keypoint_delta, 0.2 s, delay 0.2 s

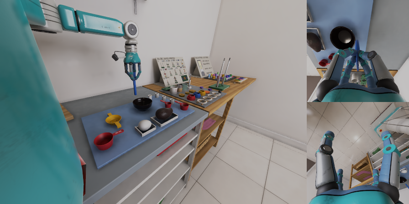R 505 -59 -174, -1 100 0, -64 0 77, 126, tips 0 -73 123, 72 0 123, 0 72 123, -72 0 123. L -108 117 562, 0 100 1, -100 0 5, 3, tips 0 7 123, 11 0 122, 0 -9 123, -8 0 123. Base. Head 50 25. Camera 291, 0 42 91, 100 0 0

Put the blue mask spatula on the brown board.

R500500500500500499500500499t500500500m500500500r500500500 L382498490505500498496500499t500489493i487501493m500516491r515501491 B500500500
